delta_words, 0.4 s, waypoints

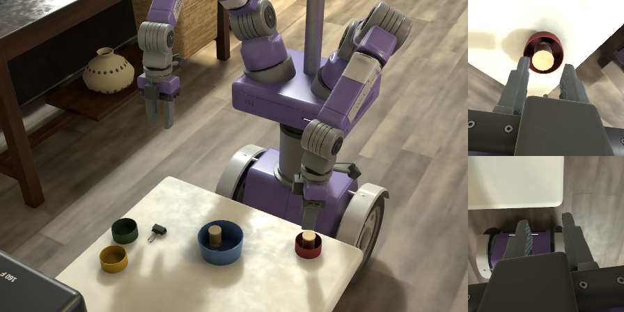R -208 843 1289, -4 99 -10, -92 0 39, 38. L 147 957 1040, -9 100 0, 3 0 100, 38. Camera 1059, -1 60 80, 100 2 0

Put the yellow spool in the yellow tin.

R right 51 down 41 near 78 tipnear 15 ccw 20 tipleft 3 L right 17 up 74 away 21 tipaway 1 ccw 16 tipright 2
